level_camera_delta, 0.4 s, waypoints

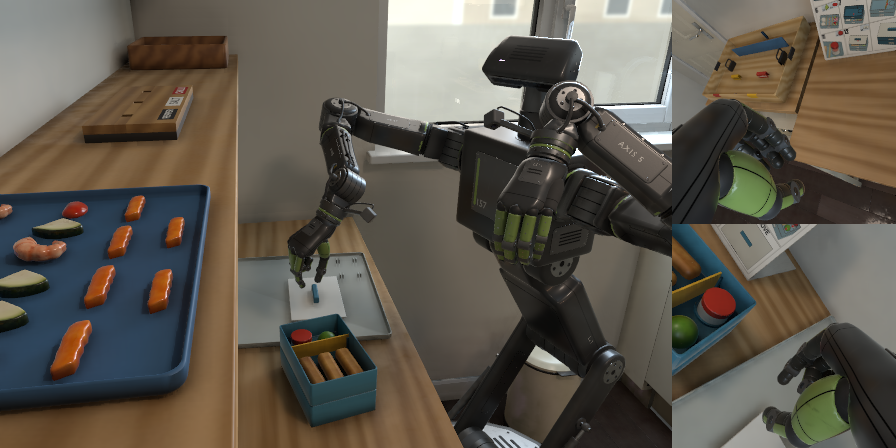R -57 605 1088, -3 100 3, -81 0 -59, 13, tips 15 27 124, 15 67 125, 6 43 74, -10 41 64, -22 40 59. L 262 368 753, 1 100 0, 62 -1 78, 18, tips 15 -30 125, 21 -63 125, 5 -63 125, -12 -63 122, -27 -66 109. Base. Camera 740, 0 40 92, 100 0 0

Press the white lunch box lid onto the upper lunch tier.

R510507643496553498499i500500500m500500500r500499502l500499501 L500499501500500500500t500500500r500500500l500500500 B500500500
